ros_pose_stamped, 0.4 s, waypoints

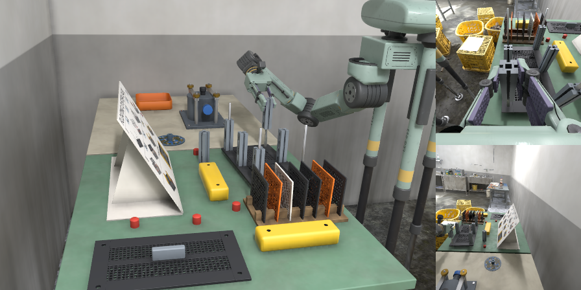R 547 -36 180, -22 88 -43, 97 24 0, 25. Base. Camera 773 1360 549, -4 -93 -35, -100 3 2
pose: {position: {x: 0.5474, y: -0.0365, z: 0.1800}, orientation: {x: -0.521, y: -0.667, z: -0.328, w: 0.419}}
gripper: {position: 0.0253}
base: {forward: 0.0000, left: 0.0000, turn_left: 0.000}

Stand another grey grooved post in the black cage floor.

pose: {position: {x: 0.5480, y: -0.0375, z: 0.1171}, orientation: {x: -0.522, y: -0.669, z: -0.326, w: 0.417}}
gripper: {position: 0.0155}
